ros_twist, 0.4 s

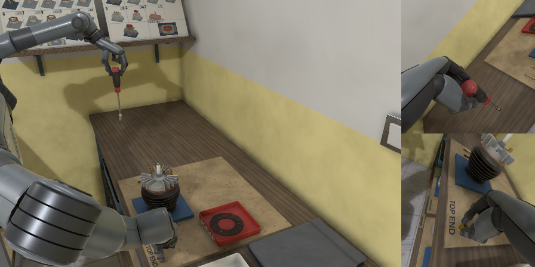R 428 -192 37, 0 1 -100, 50 87 0, 0, tips 16 35 124, 24 58 125, 6 43 74, -13 40 66. L 499 447 398, 0 0 -100, -94 34 0, 20, tips 16 -28 124, 25 -67 125, 6 -60 123, -14 -43 57. Base. Camera 223 -862 738, 40 81 -43, 89 -45 -2

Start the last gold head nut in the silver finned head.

right_twist: {linear: {x: 0.000, y: 0.000, z: 0.000}, angular: {x: 0.00, y: 0.00, z: 0.00}}
right_gripper: {position: 0.000}
right_thumb: {thumb_x: 0.001, thumb_y: 0.014, thumb_z: -0.004}
right_index: {index_x: -0.003, index_y: -0.015, index_z: -0.004}
right_middle: {middle_x: 0.000, middle_y: 0.000, middle_z: -0.011}
right_ring: {ring_x: 0.000, ring_y: 0.000, ring_z: -0.011}
left_twist: {linear: {x: 0.000, y: 0.000, z: 0.000}, angular: {x: 0.00, y: 0.00, z: 0.00}}
left_gripper: {position: 0.005}
left_thumb: {thumb_x: 0.000, thumb_y: 0.000, thumb_z: 0.000}
left_index: {index_x: 0.000, index_y: 0.000, index_z: 0.000}
left_middle: {middle_x: 0.000, middle_y: 0.000, middle_z: 0.000}
left_ring: {ring_x: 0.000, ring_y: 0.000, ring_z: 0.000}
cmd_vel: {linear: {x: 0.000, y: 0.000}, angular: {z: 0.000}}
